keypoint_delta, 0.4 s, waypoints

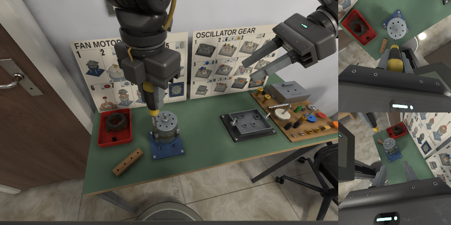R 199 194 300, -71 71 0, 0 0 100, 46. L -38 230 231, 0 100 0, 82 0 -58, 29. Base. Head 0 50. Camera 510, 0 77 64, 100 0 0

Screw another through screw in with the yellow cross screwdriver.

R500500501 L500504501458500507542500490 B500500500
